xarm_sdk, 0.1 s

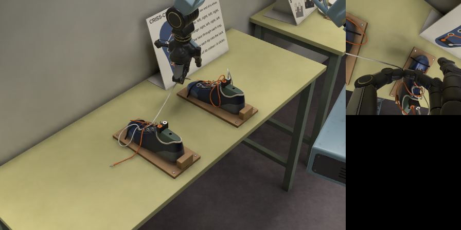R 748 -217 142, 6 -12 -99, 19 -97 13, 0, tips 0 -12 158, 30 95 176, 0 8 160, -30 96 176. Base. Camera 60 969 1087, 41 -66 -63, -86 -52 -2
arm.set_servo_cartesian([748.1, -216.8, 142.3, 172.7, -2.2, 11.2])
arm.set_gripper_position(0)
arm.move_thumb(0.0, -12.1, 157.8)
arm.move_index(30.3, 95.3, 176.2)
arm.move_middle(0.0, 7.7, 160.3)
arm.move_ring(-30.3, 96.1, 175.7)
base.move(0.0, 0.0, 0.0)

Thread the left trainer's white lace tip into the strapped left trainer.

arm.set_servo_cartesian([759.9, -191.0, 146.3, 169.4, -3.3, -2.1])
arm.move_thumb(0.0, -0.2, 150.8)
arm.move_index(30.3, 96.3, 175.2)
arm.move_middle(0.0, -11.3, 147.3)
arm.move_ring(-30.3, 96.1, 174.8)
